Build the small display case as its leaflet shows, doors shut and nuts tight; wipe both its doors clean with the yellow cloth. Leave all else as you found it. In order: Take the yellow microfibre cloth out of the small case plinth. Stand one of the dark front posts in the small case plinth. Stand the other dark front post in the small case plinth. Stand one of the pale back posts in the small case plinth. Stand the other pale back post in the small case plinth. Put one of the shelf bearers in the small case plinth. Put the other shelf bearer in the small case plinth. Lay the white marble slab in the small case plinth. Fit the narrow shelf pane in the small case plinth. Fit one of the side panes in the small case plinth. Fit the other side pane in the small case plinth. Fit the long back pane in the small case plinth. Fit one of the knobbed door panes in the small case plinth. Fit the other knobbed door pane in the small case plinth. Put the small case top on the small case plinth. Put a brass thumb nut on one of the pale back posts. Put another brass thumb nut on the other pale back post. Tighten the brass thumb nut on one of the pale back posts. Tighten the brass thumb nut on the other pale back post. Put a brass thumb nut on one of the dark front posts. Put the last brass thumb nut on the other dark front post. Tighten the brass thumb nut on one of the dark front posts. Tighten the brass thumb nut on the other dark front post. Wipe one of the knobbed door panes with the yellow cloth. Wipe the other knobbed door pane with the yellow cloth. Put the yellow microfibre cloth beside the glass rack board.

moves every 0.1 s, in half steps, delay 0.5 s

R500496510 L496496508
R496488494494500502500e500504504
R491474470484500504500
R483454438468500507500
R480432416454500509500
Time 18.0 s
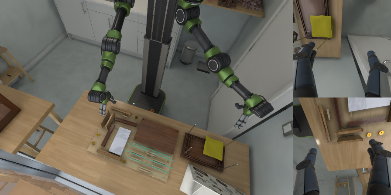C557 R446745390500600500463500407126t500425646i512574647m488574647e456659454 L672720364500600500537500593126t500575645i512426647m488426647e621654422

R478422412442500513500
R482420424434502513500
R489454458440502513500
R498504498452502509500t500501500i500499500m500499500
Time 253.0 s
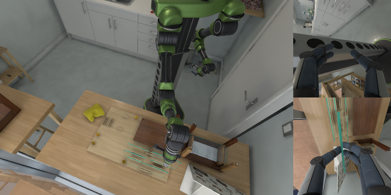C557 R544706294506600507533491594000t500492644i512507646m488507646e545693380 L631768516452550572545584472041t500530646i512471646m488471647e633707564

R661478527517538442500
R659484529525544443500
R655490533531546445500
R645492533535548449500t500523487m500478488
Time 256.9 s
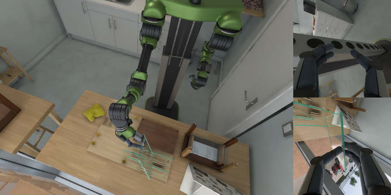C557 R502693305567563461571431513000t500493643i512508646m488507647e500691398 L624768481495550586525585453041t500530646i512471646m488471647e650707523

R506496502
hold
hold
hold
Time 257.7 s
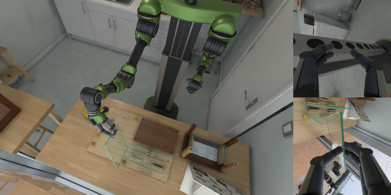C557 R470693318560563451573431501000t500493644i512507646m488507647e480692412 L618768472509550586516585449041t500530646i512471646m488471647e650707507

R571496461507534470500
R589498450511546462500
R603500444515554458500
R607500444519558456500
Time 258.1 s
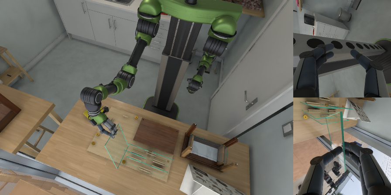C557 R470693318560563451573431501000t500493644i512507646m488507647e480691412 L618768472509550586516585449041t500530646i512471646m488471647e650707507

R609500446521560456500
R609500450521562456500
R607498454523564458500
R603496460525566461500
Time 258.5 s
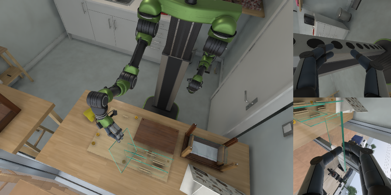C557 R480693312559556442559421484000t500493644i512508646m488507647e484692411 L618768472509550586516585449041t500530646i512471646m488471647e650707507

R601492466525566463500
R597492472525566465500
R596488478527566465500
R594486486527568467500
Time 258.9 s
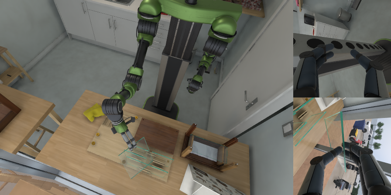C557 R498693302550551430530414459000t500493644i512508646m488507647e493692408 L618768472509550586516585449041t500530646i512471646m488471647e650707507

R592484496529568469500
R592486506531568471500t500519491i500477487
R592484516531568471500
R590482522531568473500
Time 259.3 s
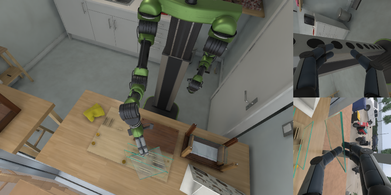C557 R514693296532553422494419442000t500493644i512508647m488507647e503691405 L618769472509550586516585449041t500530646i512471646m488471647e650707507

R589482532533568473500
R589480538533566475500
R589478546533566475500
R591478552533568475500
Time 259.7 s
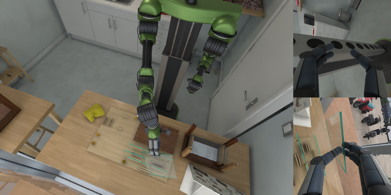C557 R529691295512563423458433439000t500492644i512508647m488507647e513688402 L618769472509550586516585449041t500530646i512471646m488471647e650707507

R593474558535568475500
R597474564535568475500
R599472570535566475500
R602474574536566477500
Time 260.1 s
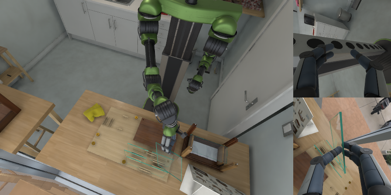C557 R543689300495576435428452450000t500492644i512507646m488506646e523683401 L618769472509550586516585449041t500530646i512471646m488471647e650707507

R606474578536566477500
R612474582536566477500t500521489m500478486
R618482584537562475500
R620490585536558477500
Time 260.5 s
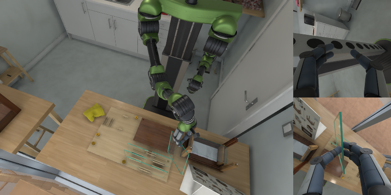C557 R558686309484588455408470474000t500492644i512507646m488506646e533679400 L618769472509550586516585449041t500530646i512471646m488471647e650707507

R610510576532548481500
R595532566528538485500
R565558545520526490500
R537574529512514494500
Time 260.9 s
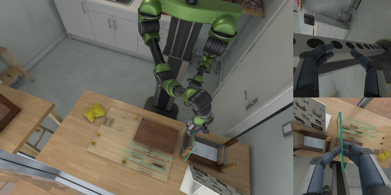C557 R575682322484597481401485505000t500491645i512507646m488505646e542674401 L618769472509550586516585449041t500530646i512471646m488471647e650707507

R516574514
R504564508
R500540506
hold
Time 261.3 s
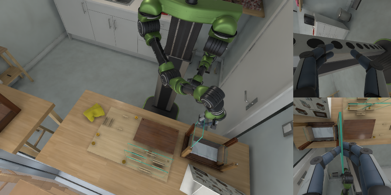C557 R593685334492600502404492528000t500491645i512507646m488505646e550674404 L618769472509550586516585449041t500530646i512471646m488471647e650707507

hold
hold
hold
hold
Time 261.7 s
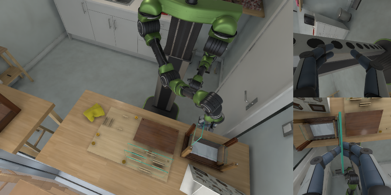C557 R596697336493600506406492532000t500491645i512507646m488505646e551681407 L618769471509550586516585449041t500530646i512471646m488471647e650707507

hold
R498496504500502500500i500478487m500479488
R496496504
hold
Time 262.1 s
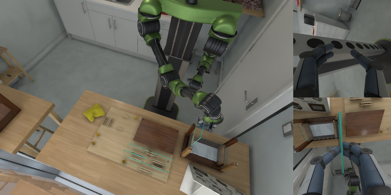C557 R597699337494600506406492532000t500491645i512507646m488505646e551682408 L618769472509550586516585449041t500530646i512471646m488471647e650707507

hold
hold
R498498504
R498502504500496500500
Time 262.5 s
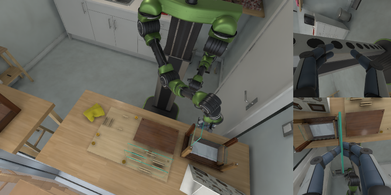C557 R596699336494600506406492532000t500491645i512506646m488506646e551682408 L618769472509550586516585449041t500530646i512471646m488471647e650707507

R498506502500494500500
R498510502500492500500
R498510502
R498512502
R498510502
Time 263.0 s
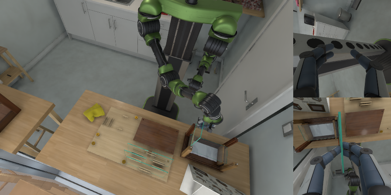C557 R596699337493600506406492533000t500491645i512506646m488506646e550682408 L618769472509550586516585449041t500530646i512471646m488471647e650707507

R498506500
R496502498
hold
R498498500
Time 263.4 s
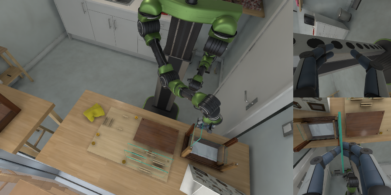C557 R596700336493600506405492530000t500491645i512506646m488506646e550683408 L618769472509550586516585449041t500530646i512471646m488471647e650707507

R498502502
R500506504
R500510504
R500510504
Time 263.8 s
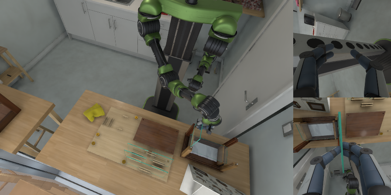C557 R596702336493600506405492529000t500491645i512506646m488506646e550683408 L618769472509550586516585449041t500530646i512471646m488471647e650707507

R498506504
hold
hold
R498498504
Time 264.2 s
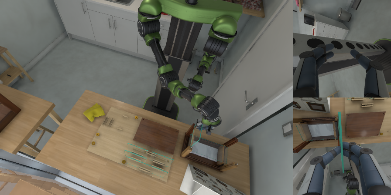C557 R596703335493600506405492529000t500491645i512506646m488506646e550683408 L618769472509550586516585449041t500530646i512471646m488471647e650707507

hold
hold
hold
R502510508
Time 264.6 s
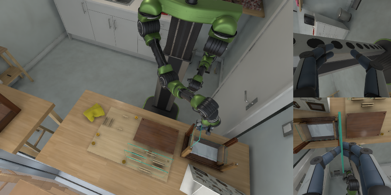C557 R596705335493600506405492529000t500491645i512506646m488506646e550684409 L618769472509550586516585449041t500530646i512471646m488471647e650707507

R504524510496498502500
R508544516494498504500
R510558516492498506500
R508572514494500504500
R504580510
R500584506
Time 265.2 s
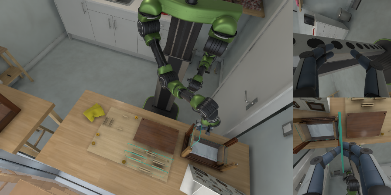C557 R596706336493600506405492529000t500491645i512506646m488506646e549685409 L618769472509550586516585449041t500530646i512471646m488471647e650707507

R500586506
R500586504
R500586504
R500582504
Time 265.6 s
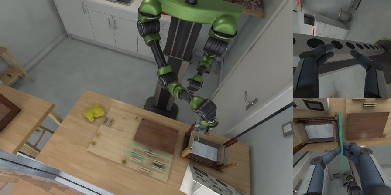C557 R597716338491600502405490529000t500491645i512506646m488506646e550691413 L618769472509550586516585449041t500530646i512471646m488471647e650707507

R498578504
R498566504t500522488m500480488
R498552502
R498532502
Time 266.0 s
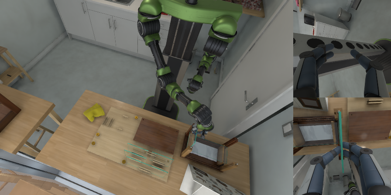C557 R598730338491600502405490529000t500491645i512507646m488506646e549696416 L618769472509550586516585449041t500530646i512471646m488471647e650707507

hold
R500502504
hold
hold
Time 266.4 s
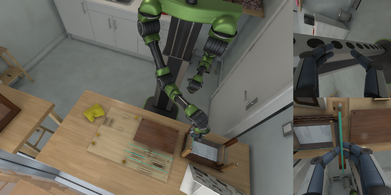C557 R597743338490600502405490529000t500491645i512507646m488506646e548699418 L618769472509550586516585449041t500530646i512471646m488471647e650707507

hold
hold
hold
R500496502
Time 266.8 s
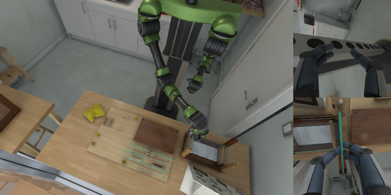C557 R597746338491600502405490529000t500491645i512507646m488506646e547700419 L618769472509550586516585449041t500530646i512471646m488471647e650707507

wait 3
R500498502
R500502500498500500500
R500506500
R498510502
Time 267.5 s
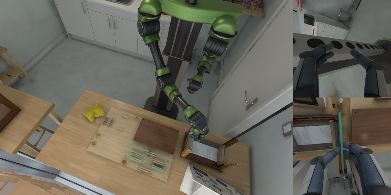C557 R598746338491600502405490529000t500491645i512507646m488506646e547700419 L618769472509550586516585449041t500530646i512471646m488471647e650707507

R500512502
R500514502
R500512502
hold
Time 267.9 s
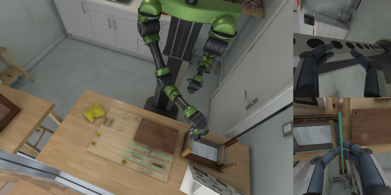C557 R598747338491600502405491529000t500491645i512507646m488506646e547700419 L618769472509550586516585449041t500530646i512471646m488471647e650707507

hold
hold
R500498502i500477486m500480489
hold
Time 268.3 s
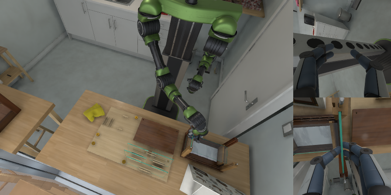C557 R597749338491600501405491529000t500492645i512507646m488506646e547701419 L618769472509550586516585449041t500530646i512471646m488471647e650707507

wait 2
Rt500517492i500482490m500485492
Rt500506498i500494497m500495498
Rt500499500i500501500m500501500
Rt500498500i500502500m500502500
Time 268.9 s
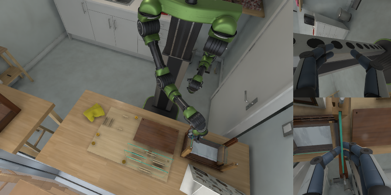C557 R598750338491600501405491529000t500492644i512507646m488506646e547701419 L618769472509550586516585449041t500530646i512471646m488471647e650707507

Rt500497500i500502500m500502500
Rt500496500i500503500m500503500
Rt500495500i500505500m500506500
Rt500497500i500504500m500505500
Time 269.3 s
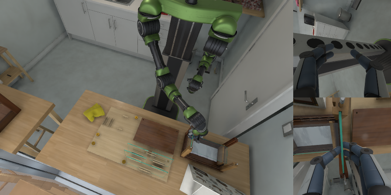C557 R598749338491600501405491529000t500491645i512508646m488507646e547700419 L618769472509550586516585449041t500530646i512471646m488471647e650707507

hold
hold
Rt500499500
Rt500499501
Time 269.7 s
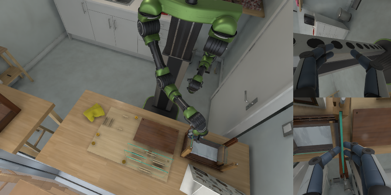C557 R598750338491600501405491529006t500487645i512511646m488510646e547701419 L618769472509550586516585449041t500530646i512471646m488471647e650707507

hold
hold
R498488504
R498474504
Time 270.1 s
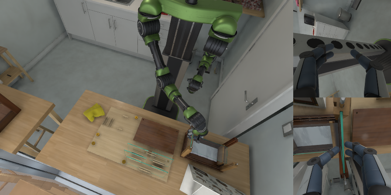C557 R598750338491600501405491529012t500485645i512514647m488514646e547701419 L618769472509550586516585449041t500530646i512471646m488471647e650707507

R498454504
R494442504500502500500 L498500498t500495500i500503501m500504500
R478446512504504500500 L491508476494504502500t500487500i500511501m500512500
R456466521508506500500 L481516446488510502500t500487500i500512500m500512500
R431500537514508498500 L464524407482516506500t500498500i500502500m500501500
R413532552520510498500 L449528377478520508500t500491497i500507498m500507498
